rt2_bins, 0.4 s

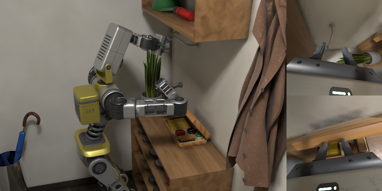R 501 -31 196, 62 -2 -79, -12 -99 -7, 44. L 430 14 574, 85 46 -26, -30 1 -96, 56. Base. Camera -353 -1560 1054, 34 85 -41, 93 -37 -1

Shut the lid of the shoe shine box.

0 87 133 80 129 130 129 177 128 128 128 128 128 128 126 128 128 128
